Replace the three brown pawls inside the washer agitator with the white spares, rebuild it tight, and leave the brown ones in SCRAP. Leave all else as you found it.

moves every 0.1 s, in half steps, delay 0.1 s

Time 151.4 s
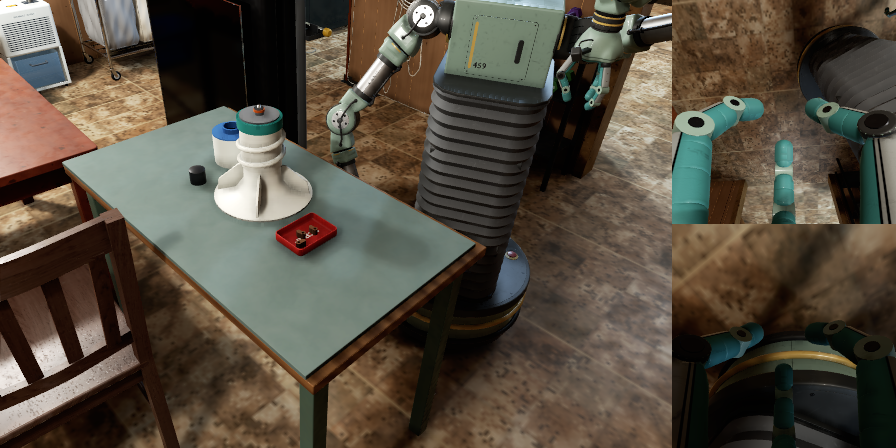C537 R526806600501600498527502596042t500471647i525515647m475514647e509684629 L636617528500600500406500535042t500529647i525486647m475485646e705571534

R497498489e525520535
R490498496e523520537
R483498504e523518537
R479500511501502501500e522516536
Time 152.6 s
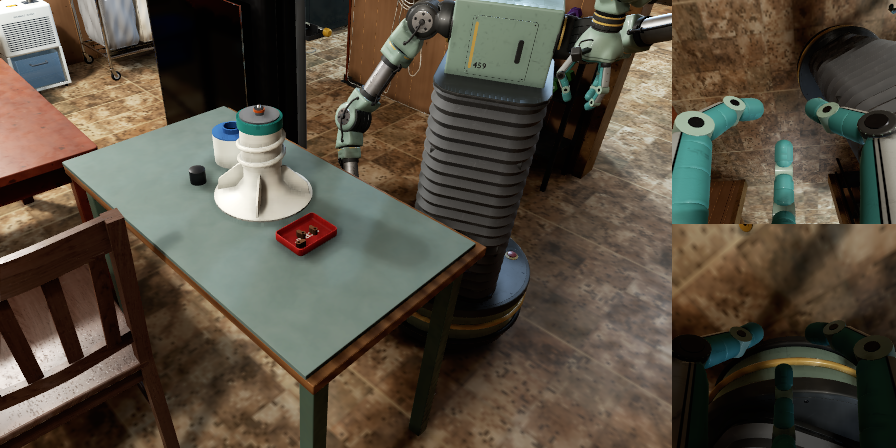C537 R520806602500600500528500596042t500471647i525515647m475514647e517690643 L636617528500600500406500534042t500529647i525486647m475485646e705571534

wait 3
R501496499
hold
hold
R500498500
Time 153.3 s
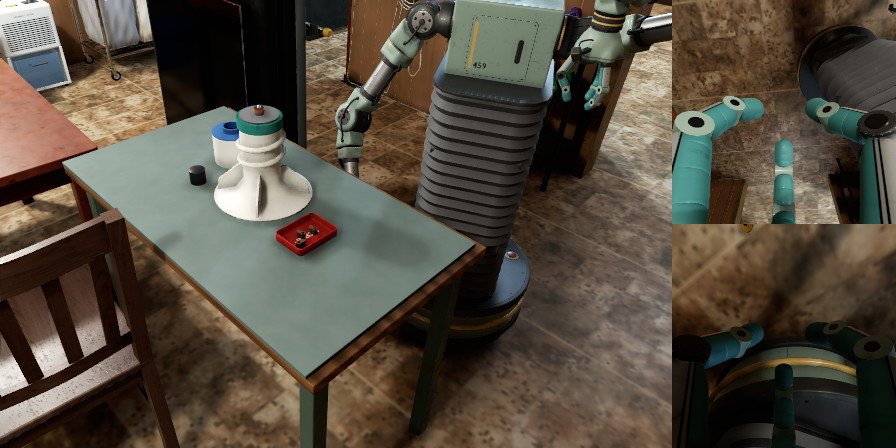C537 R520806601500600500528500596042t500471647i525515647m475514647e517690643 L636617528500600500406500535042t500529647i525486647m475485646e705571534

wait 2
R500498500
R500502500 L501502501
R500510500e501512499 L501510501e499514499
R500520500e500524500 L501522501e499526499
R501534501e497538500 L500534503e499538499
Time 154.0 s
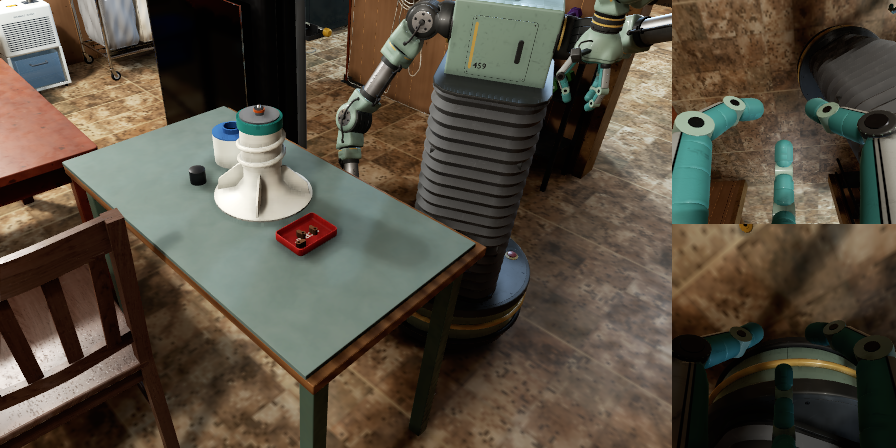C537 R520807601500600500528500596042t500471647i525515647m475514647e518691642 L636618528500600500406500535042t500529647i525486647m475485646e705572534

R501544501e499548499 L500544503e499548499
R499554501e504554496 L500554503e499554499
R500562500e508560491 L501562501e500560497
R500562500e507560493 L501562501e500562497
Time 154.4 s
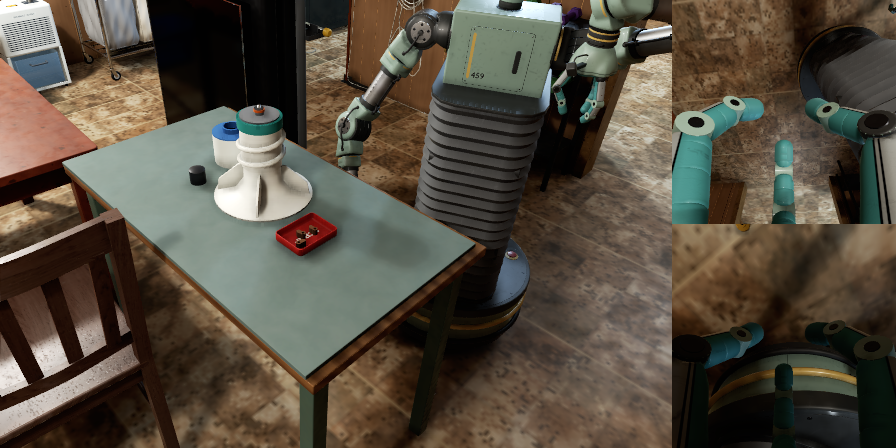C537 R520815601500600500528500596042t500471647i525515647m475514647e518698642 L636626528500600500406500535042t500529647i525486647m475485646e705579534

R503560500e505560494 L501560501e500562497
R500556503e503558497 L500556503e499560499
R500554503e503556497 L500554503e499558499
R499552501e501554499 L500552503e499554499
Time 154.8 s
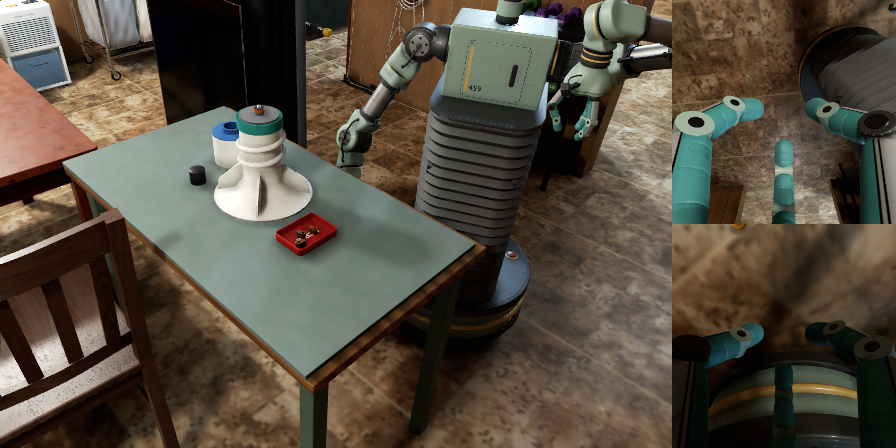C537 R520827601500600500528500596042t500471647i525515647m475514647e519710642 L636638528500600500406500535042t500529647i525486647m475485646e705591534

R500550500e500554500 L501550501e499554499
R500550500e499554499 L501550501e500554500
R500550500e499554499 L501550501e499554499
R500552500e500556497 L500552503e499556499
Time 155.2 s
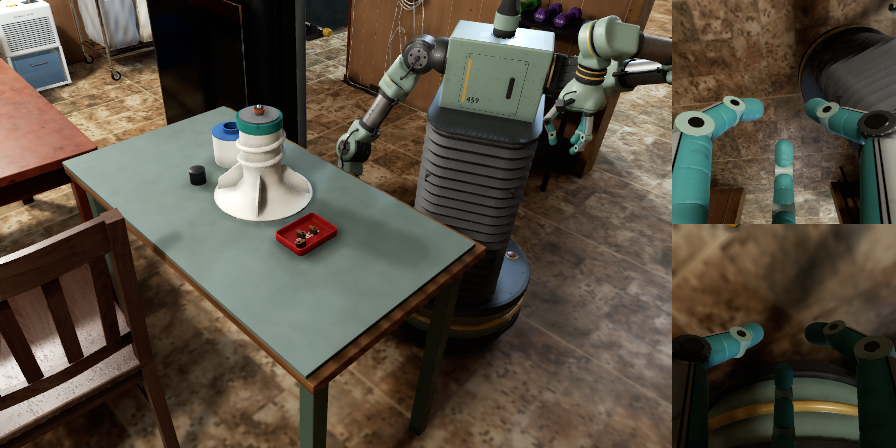C537 R520834601500600500528500596042t500471647i525515647m475514647e519717642 L636646528500600500406500535042t500529647i525486647m475485646e705598534

R500552500e500556500 L500552503e499556499
R500554500e501558499 L500554503e499558499
R501554501e501558499 L501554501e499558499
R500554500e503556497 L501556501e499558499
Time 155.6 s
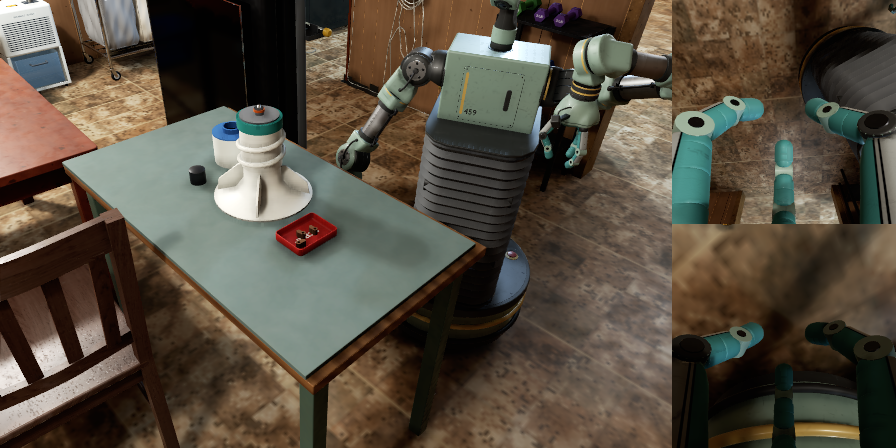C537 R520843601500600500528500596042t500471647i525515647m475514647e519726642 L636655528500600500406500535042t500529647i525486647m475485646e705607534

R500552500e499554499 L501552501e500554500
R500554500e500556497 L500554503e500556500
R500552500e497556500 L500550503e499554501
R500554500e500558500 L500554503e499558499
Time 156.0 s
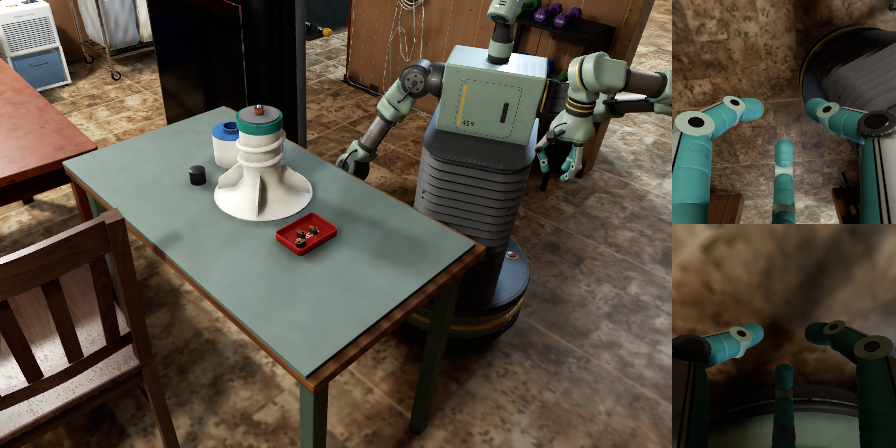C537 R520853601500600500528500596042t500471647i525515647m475514647e519735641 L636664528500600500406500534042t500529647i525486647m475485646e705616534

R500554500e500556500 L501554501e499558499
R500554503e501556499 L501554501e499558499
R501550501e500554500 L501550501e499554499
R500544500e496550502 L501546501e497550500
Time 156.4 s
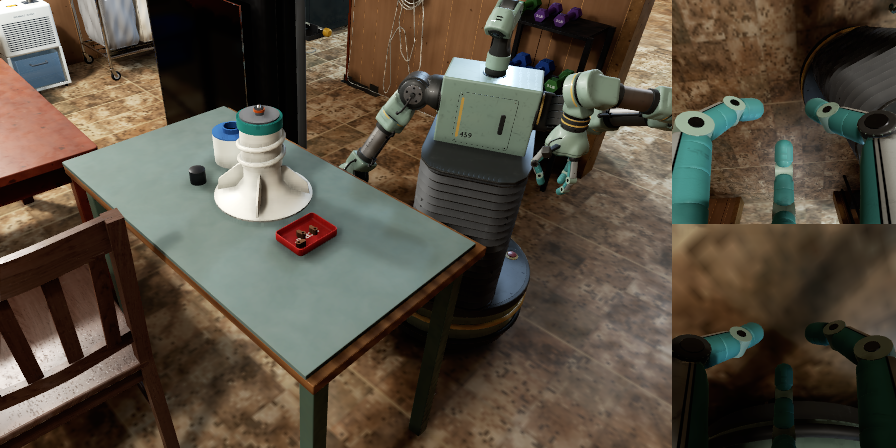C537 R520862601500600500528500596042t500471647i525515647m475514647e519744642 L636673528500600500406500535042t500529647i525486647m475485646e705625534

R500536500e491546508 L501538501e497546503
R500528500e492536506 L500528503e497534503
Le497522500
hold
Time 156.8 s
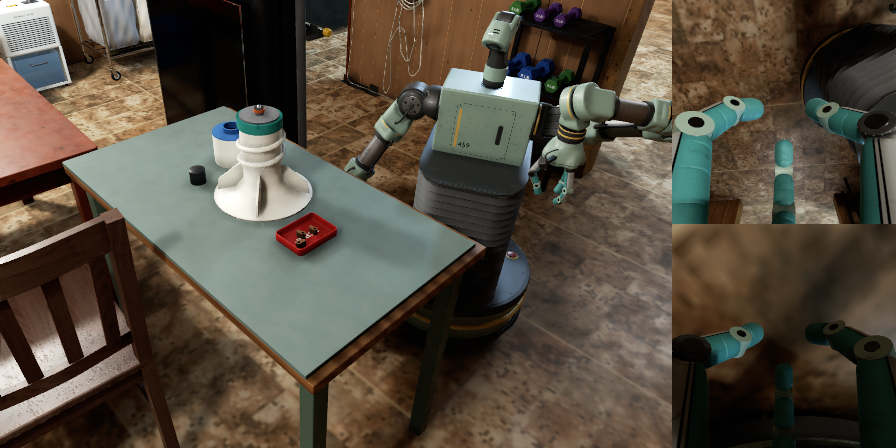C537 R520868601500600500528500596042t500471647i525515647m475514647e518752643 L636680528500600500406500534042t500529647i525486647m475485646e705633534

hold
hold
B502499500
B510496500
L500500500 B524490500
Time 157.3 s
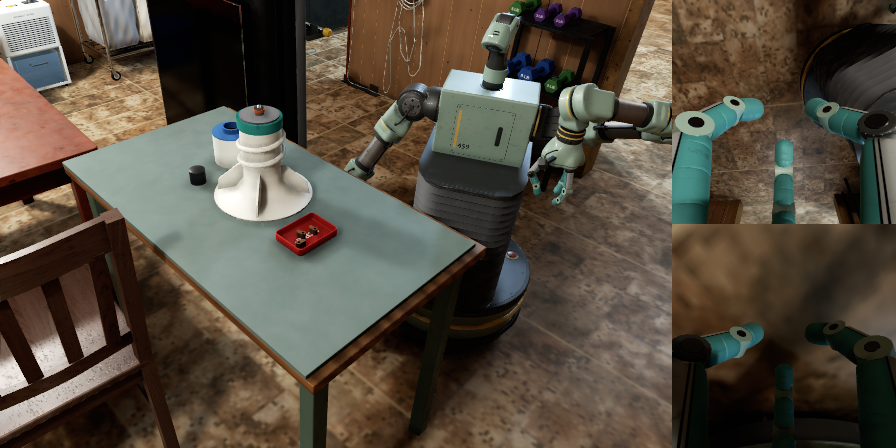C537 R520868601500600500528500596042t500471647i525515647m475514647e517753643 L636680528500600500406500535042t500529647i525486647m475485646e704634534

B538484500
B549479500
B554477500
B552477500
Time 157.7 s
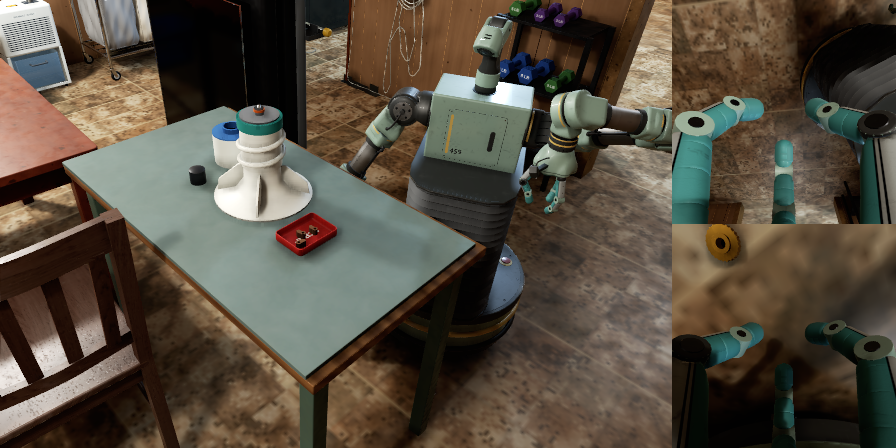C537 R510868590500600500528500596042t500471647i525515647m475514647e508753631 L626680517500600500406500535042t500529647i525486647m475485646e695634523

B545480500
B534485500
B519492500
hold
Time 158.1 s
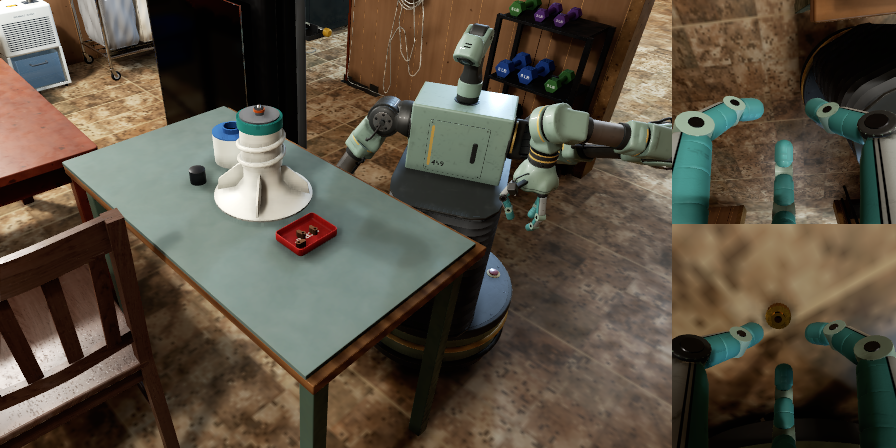C537 R496869574500600500528500596042t500471647i525515647m475514647e494753616 L612680501500600501406500535042t500529647i525486647m475485646e681634508

hold
hold
hold
hold
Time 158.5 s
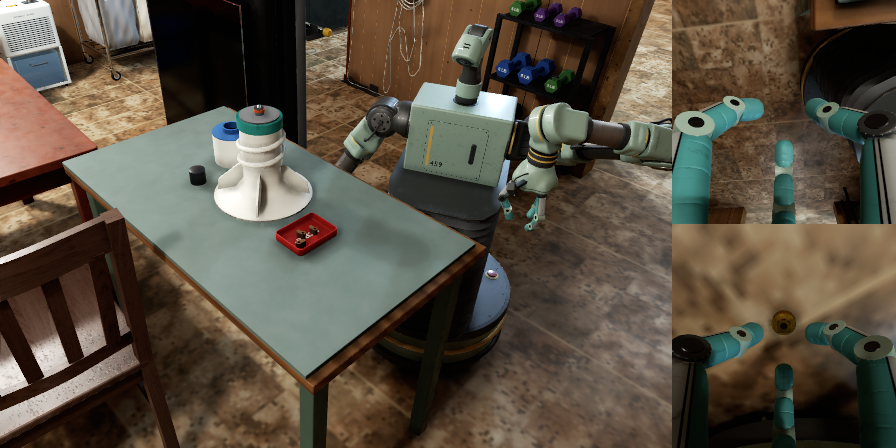C537 R495868574500600500528500596042t500471647i525515647m475514647e493753615 L612680501500600500406500534042t500529647i525486647m475485646e680634507

hold
hold
hold
R501510501
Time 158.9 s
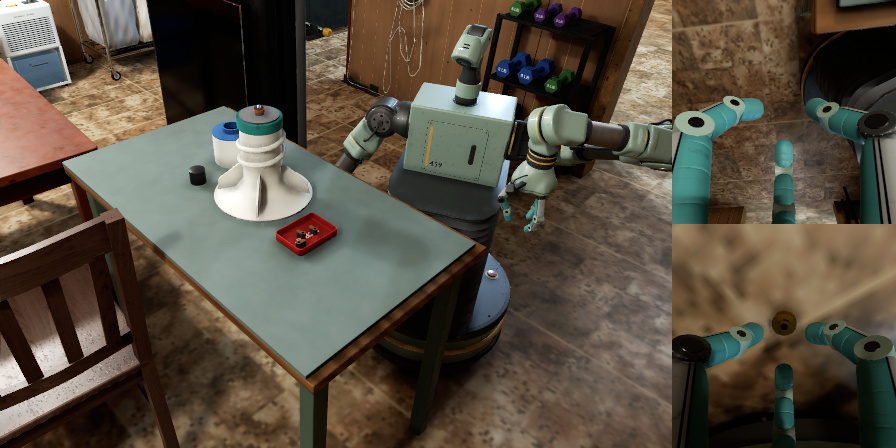C537 R495869573500600500528500596042t500471647i525515647m475514647e493753615 L611680500500600500406500535042t500529647i525486647m475485646e680634506

R501522501
R503532500
R503534500
R501532501
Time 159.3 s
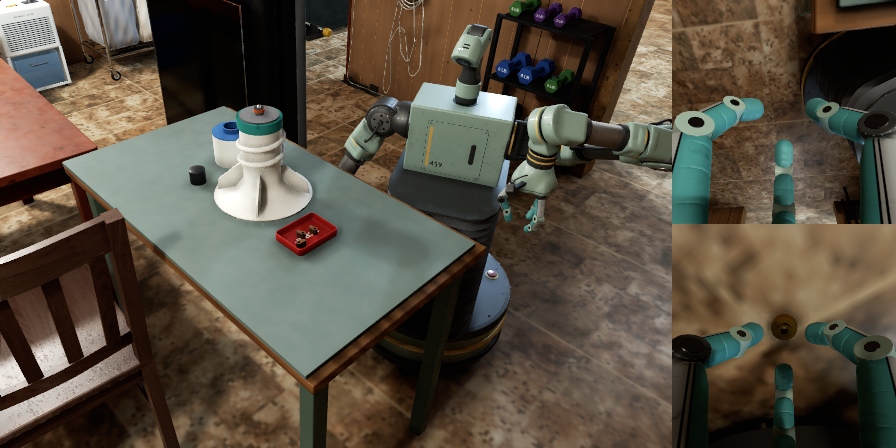C537 R496872573500600500528500596042t500471647i525515647m475514647e495755613 L611680500500600500406500535042t500529647i525486647m475485646e680634506

R501528501
R501526501
R500524500
R500520500
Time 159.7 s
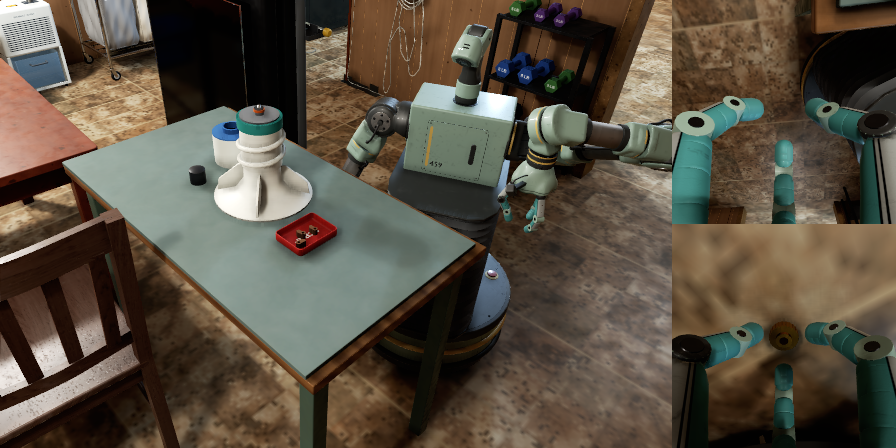C537 R496878574500600500528500596042t500471647i525515647m475514647e502758607 L611680500500600500406500535042t500529647i525486647m475485646e680634506

R500516500
R500510500
R500506500
R500504500
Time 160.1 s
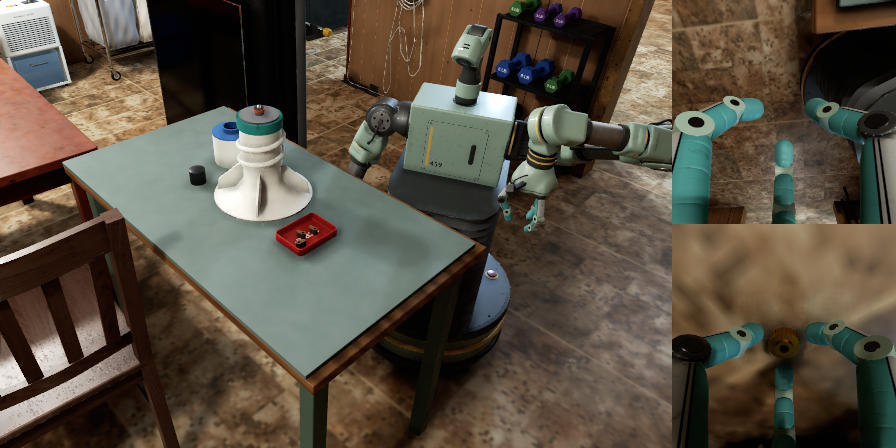C537 R496881574500600500528500596042t500471647i525515647m475514647e505759604 L611680500500600500406500535042t500529647i525486647m475485646e680634506

hold
hold
R501500501
hold
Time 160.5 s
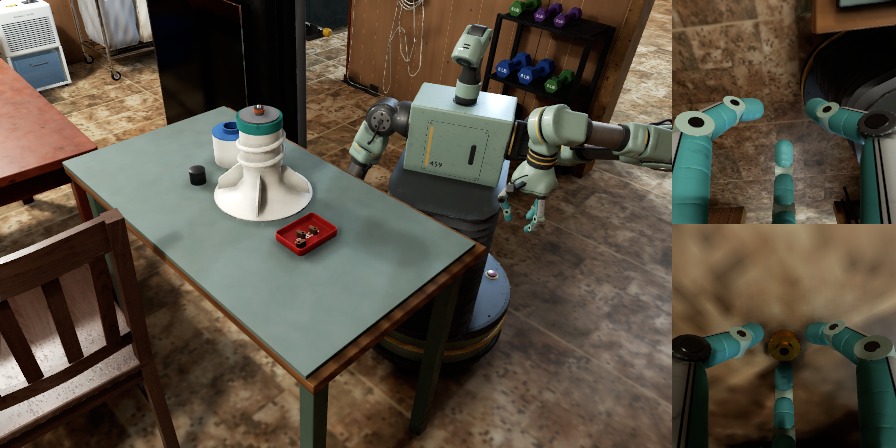C537 R496881574500600500528500596042t500471647i525515647m475514647e506759602 L611680500500600500406500535042t500529647i525486647m475485646e680634506

hold
hold
R499498501
R499500501t500504500i496497500m505497500
Rt500505500
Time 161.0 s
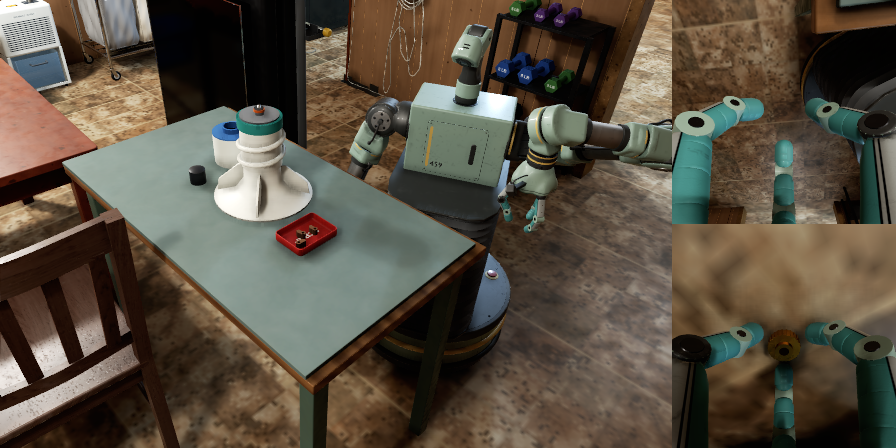C537 R496881574500600500528500596042t500471647i525515647m475514647e507759602 L611680500500600500406500535042t500529647i525486647m475485646e680634506

Rt500505500i495497500m506497500
Rt500505500i495497500m506497500
Rt500504499i495497498m506496498
Rt500516493i480489489m522487488
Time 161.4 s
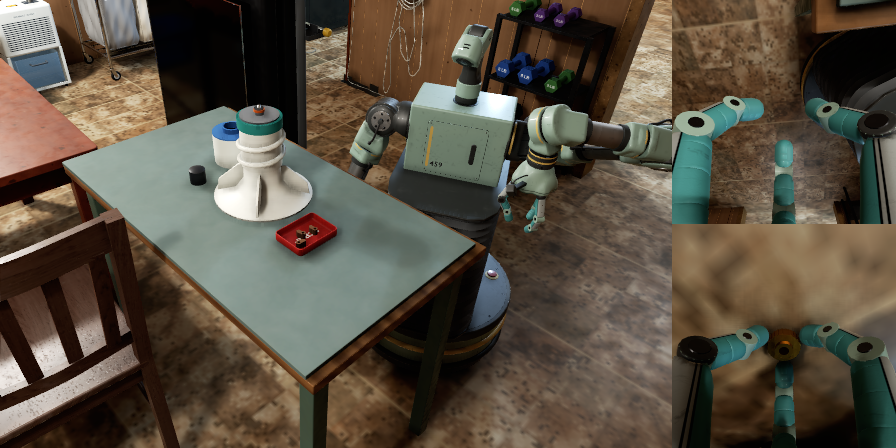C537 R496882574500600500528500596033t500477647i520512647m478513648e507759601 L611680500500600500406500535042t500529647i525486647m475485646e680634506

Rt500528485i467481476m535480475
Rt500529483i467481474m534480473
Rt500526485i471483479m530482478
R500492500t500524486i473483481m528482480
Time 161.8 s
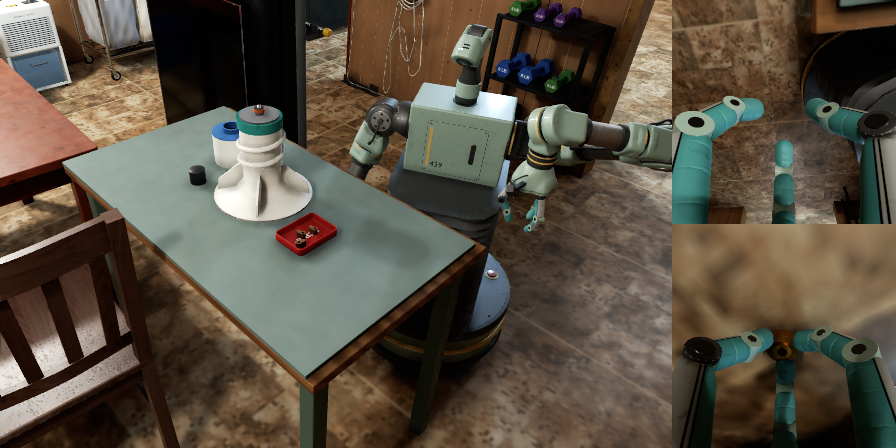C537 R496882574500600500528500596020t500481645i515509644m485510645e507759601 L611680500500600500406500534042t500529647i525486647m475485646e680634506

R500486500t500524487i474484482m527482481
R500482500t500523487m526483481
R501480501t500522488i475485483m525483482
R501484501i476485484m524483483
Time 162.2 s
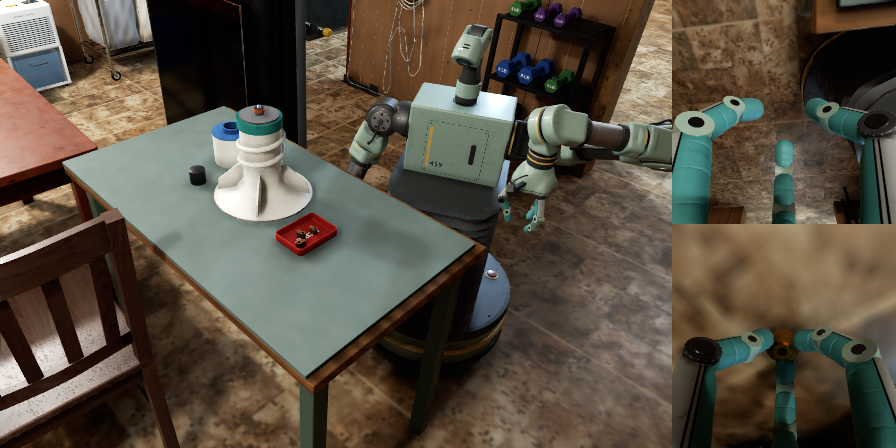C537 R496880574500600500528500596021t500481645i515509644m485510645e505759603 L611680500500600500406500535042t500529647i525486647m475485646e680634506

hold
Rt500521489i477485485m524484484
Rm523484484
hold
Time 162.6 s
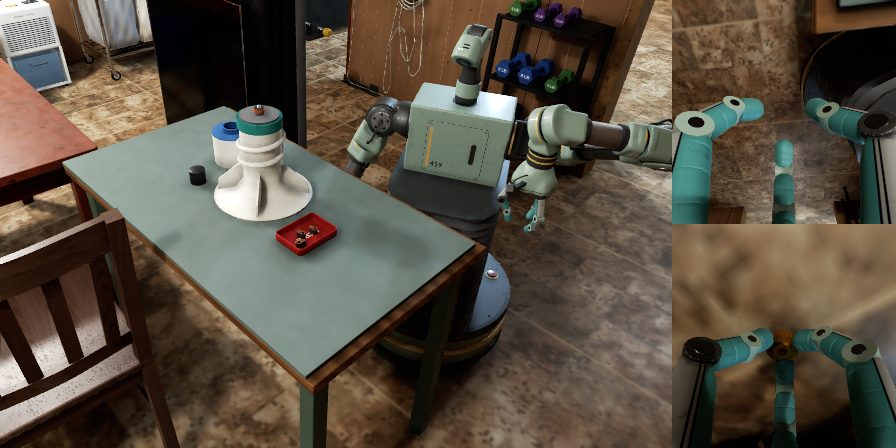C537 R496879574500600500528500596021t500481645i515509645m484510645e503758606 L611680500500600500406500535042t500529647i525486647m475485646e680634506

hold
Rt500520489i478486485m522484485 B496502500
B486506500
Rt500520490i479486486 B472513500
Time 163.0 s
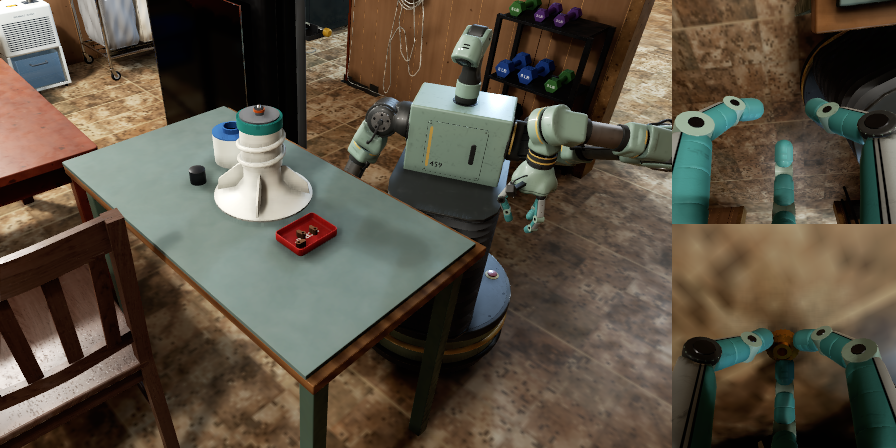C537 R497879575500600500528500596021t500481645i515509645m484510645e503758606 L611680501500600501406500534042t500529647i525486647m475485646e680634507

B459519500
B450524500
Rt500520489m521484486 B447525500
B450523500
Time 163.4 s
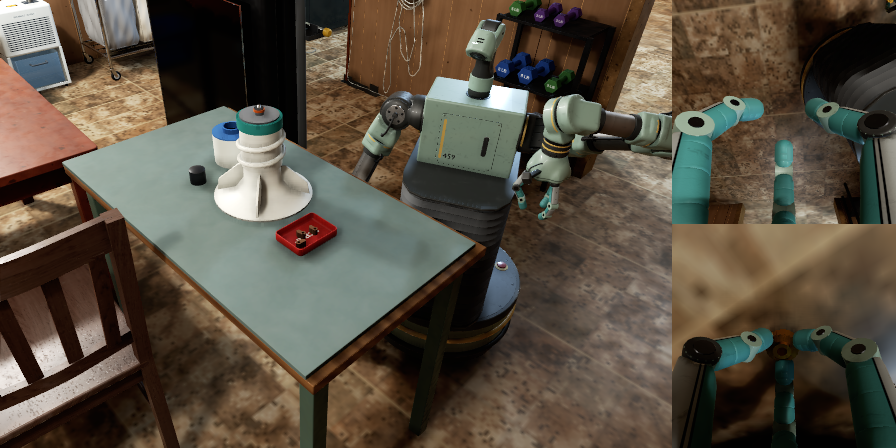C537 R509879588500600500528500596021t500480646i515509645m484510645e514758619 L625680515500600500406500534042t500529647i525486647m475485646e692634519

Rt500520490i480486487m520485487 B459519500
B471513500
B485507500
hold
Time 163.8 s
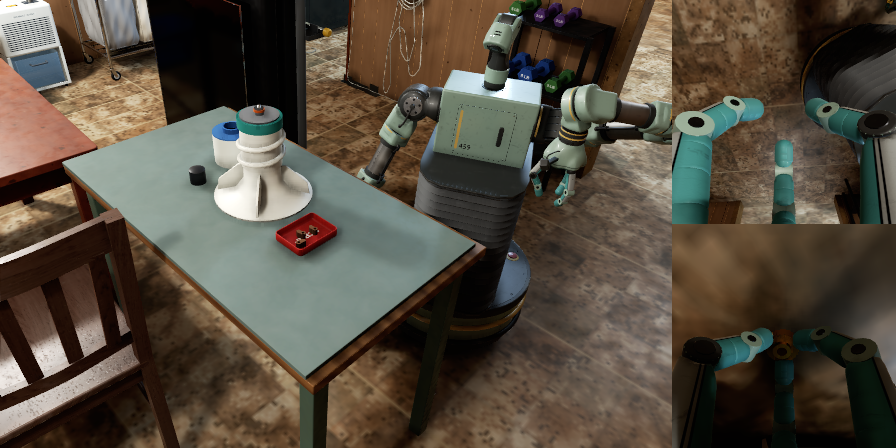C537 R521878601500600500528500596021t500480646i515509645m484509645e528758632 L637680528500600500406500535042t500529647i525486647m475485646e705634533

Rt500519490i481486488m520485487
hold
Ri482487489m519485488
Ri482487488
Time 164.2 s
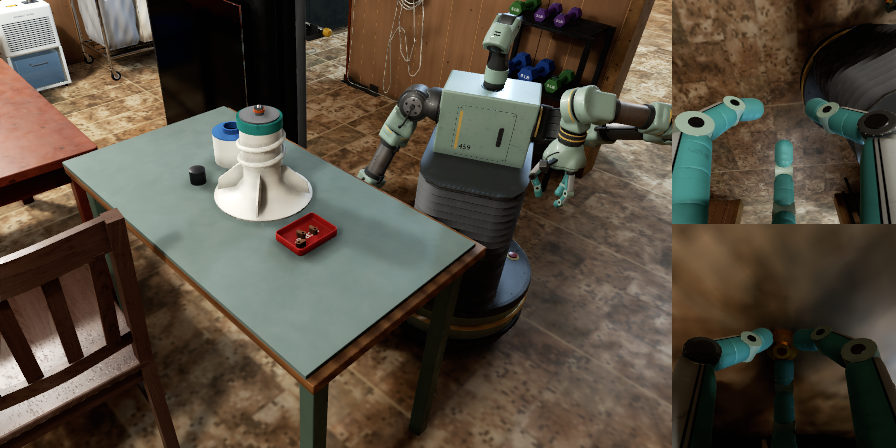C537 R521879601500600500528500596021t500480646i515509645m484509645e528758633 L636680527500600500406500535042t500529647i525486647m475485646e705634533

hold
Rt500518491i482487489m518486488
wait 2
R500496500 L500496503
R500490500i484487489m517486489e501494499 L500490503e499494499
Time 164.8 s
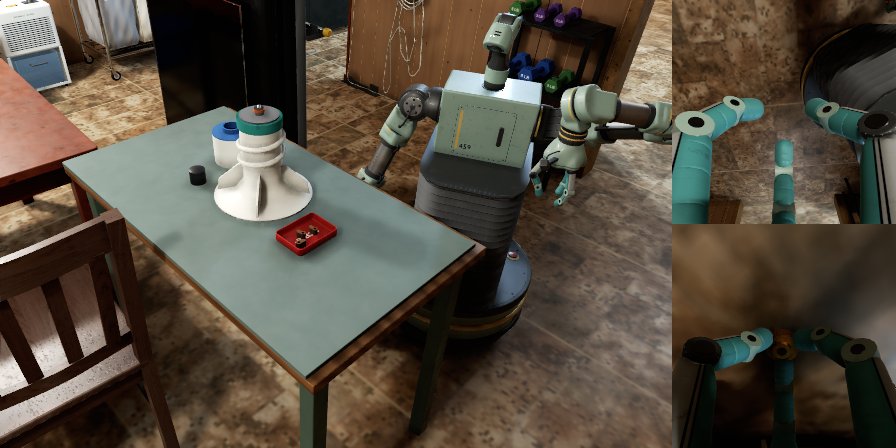C537 R521879601500600500528500596021t500480646i515509645m484509645e528758633 L637680528500600500406500535042t500529647i525486647m475485646e705634534

R500482500e501484499 L501482501e499484499
R500470500e501472499 L501470501e499472499
R501458501e501460499 L501460501e499462499
R500446500e497450503 L500448503e499452499
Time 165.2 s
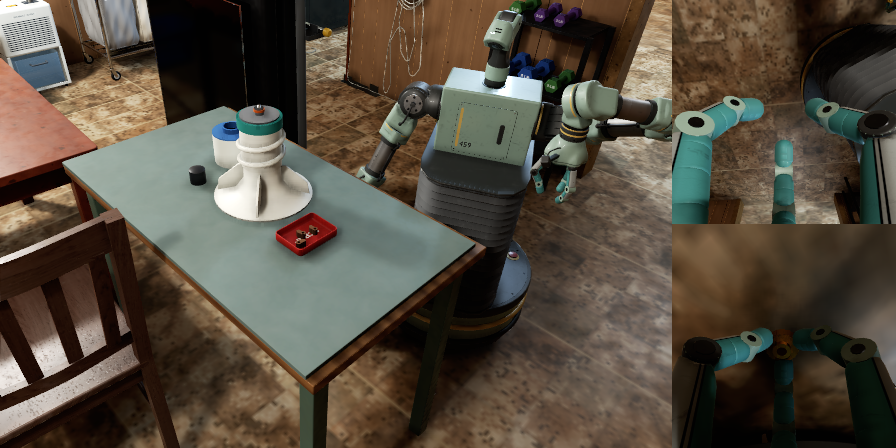C537 R521876601500600500528500596021t500480646i515508645m484509646e528756633 L637677528500600500406500535042t500529647i525486647m475485646e705632534

R501434501e489442509 L500436503e497444500
R500432500e488440511 L500432503e497440500
R501436501e492442506 L500436500e497442500
R500440500e499444501 L501442501e497444500
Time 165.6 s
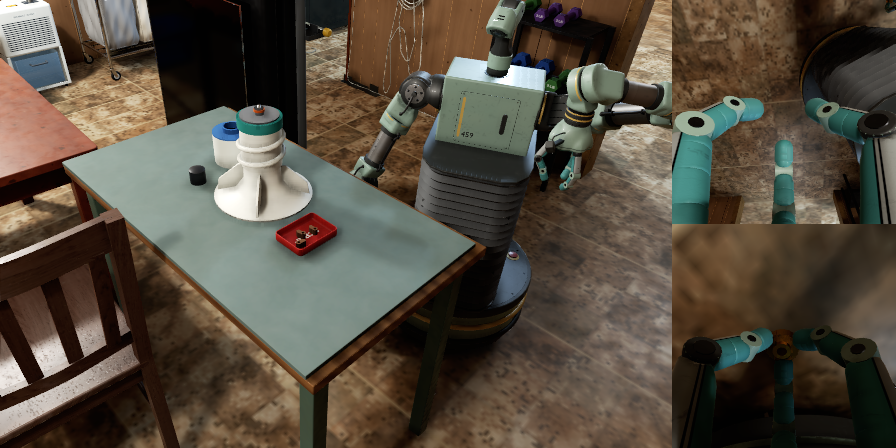C537 R521866601500600500528500596021t500480646i515508645m484509646e526747635 L637667528500600500406500535042t500529647i525486647m475485646e705623534

R501442501e501446499 L501444501e499446499
R500440500e501444499 L501442501e499444499
R500440500e500442500 L500440503e499444499
R500442500e503444497 L500442503e499446499
